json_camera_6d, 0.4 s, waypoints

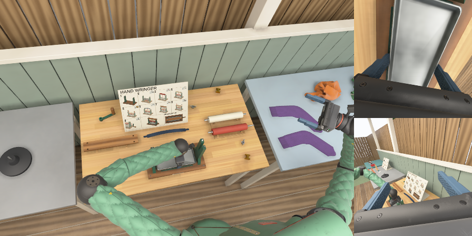R 533 -41 1006, -90 -39 18, 43 -84 33, 110. L -2 248 1479, -10 46 88, 21 88 -43, 100. Base. Camera 1462, 10 -45 -89
{"right": {"position": [0.533, -0.041, 1.006], "rotation": [-0.024, -0.375, -0.927, 0.433, -0.839, 0.329], "gripper": 0.110}, "left": {"position": [-0.002, 0.248, 1.479], "rotation": [0.971, -0.147, 0.187, 0.215, 0.878, -0.428], "gripper": 0.100}, "base": [0.000, 0.000, 0.000]}

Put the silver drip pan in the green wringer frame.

{"right": {"position": [0.525, -0.037, 1.028], "rotation": [-0.071, -0.369, -0.927, 0.420, -0.854, 0.307], "gripper": 0.070}, "left": {"position": [-0.002, 0.247, 1.477], "rotation": [0.971, -0.146, 0.187, 0.214, 0.878, -0.428], "gripper": 0.110}, "base": [0.000, 0.000, 0.000]}
